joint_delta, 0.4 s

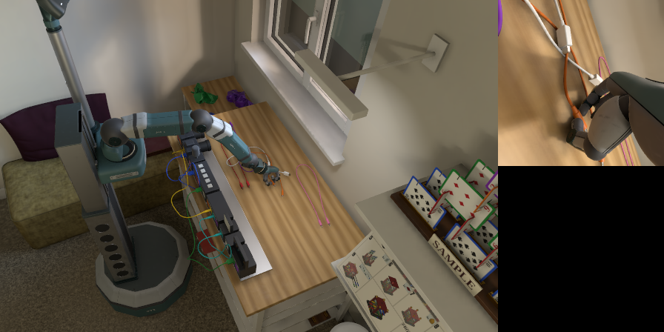R joints 6 81 66 -10 -33, 749 -72 779, 13 -34 -93, 94 35 1, 1, tips 18 34 107, 19 56 108, 6 44 67. Torso joints 758. Base. Camera 213 -1234 2351, 21 63 -75, 96 -28 4

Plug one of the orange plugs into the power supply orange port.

R490505551361322499t500504498i501495497m500500497 B500500500
